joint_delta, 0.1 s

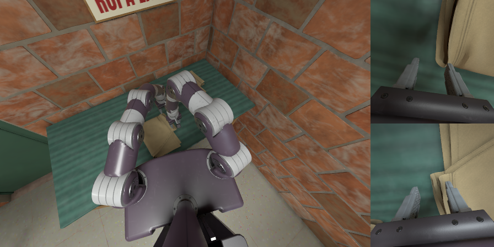R joints -23 49 31 84 -4 16 5, 428 -43 846, 2 -2 -100, -37 93 -2, 53. L joints -19 75 10 50 1 43 40, 569 12 847, 2 -2 -100, -37 93 -2, 53. Torso joints 797. Base. Camera 7 -17 1653, 45 -11 -89, -24 -97 0

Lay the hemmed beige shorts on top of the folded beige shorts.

R445470516522453496603500 L531421548587518441452500 B500500500
